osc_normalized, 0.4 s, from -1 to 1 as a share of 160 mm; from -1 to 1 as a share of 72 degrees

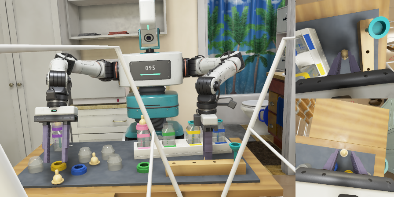R 703 -295 949, 34 0 -94, 0 -100 0, 46. L 591 204 889, 0 0 -100, 100 -1 0, 25. Base. Camera 1524 50 1285, -98 -5 -18, -4 100 -5

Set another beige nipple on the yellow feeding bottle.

[-0.005, 0.001, -0.142, 0.000, 0.000, 0.000, 0.27, -0.063, 0.021, 0.147, 0.000, 0.000, 0.017, 0.64, 0.000, 0.000, 0.000]
